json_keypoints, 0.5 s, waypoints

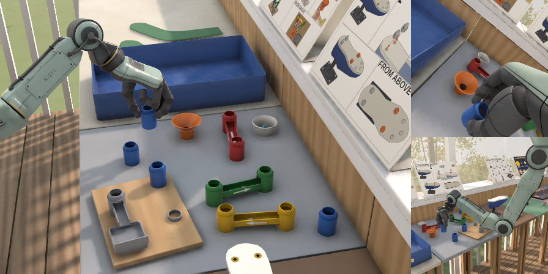R 656 66 113, 1 0 -100, 94 -35 1, 30, tips 20 32 148, 31 79 150, 8 82 150, -14 51 68. Base. Camera 213 -1124 857, 38 74 -55, 88 -47 -3
{"arm": {"points": [654.5, 65.7, 233.3, 632.4, 74.6, 113.0, 679.1, 57.3, 113.5], "thumb": [20.1, 31.5, 148.3], "index": [31.3, 78.9, 149.8], "middle": [7.7, 82.0, 149.8], "ring": [-13.5, 51.3, 67.6]}, "base": [0.0, 0.0, 0.000]}

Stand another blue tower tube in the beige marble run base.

{"arm": {"points": [627.2, -49.4, 253.3, 611.7, -43.7, 133.2, 643.9, -56.3, 133.5], "thumb": [21.1, 59.5, 139.3], "index": [29.2, 66.9, 145.8], "middle": [7.7, 67.0, 143.7], "ring": [-13.5, 50.7, 67.6]}}
